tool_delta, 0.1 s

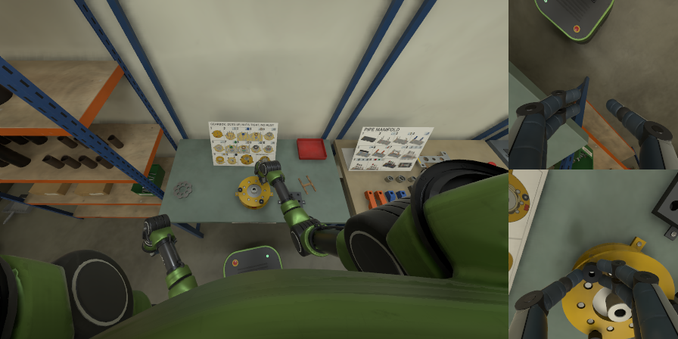R 43 922 464, 0 100 0, 54 0 -84, 17, tips 0 -22 143, 12 13 146, -12 13 145. L -424 901 88, 0 100 0, -70 0 -71, 35, tips 0 27 146, 12 -25 147, -12 -25 147. Base. Head -11 60. Camera 1828, 0 87 50, 100 0 0

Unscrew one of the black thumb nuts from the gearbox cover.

R501499499500500455485t500523490i500479490m500479490 L500500500500500500499t500500500i500500500m500500500 B500500500
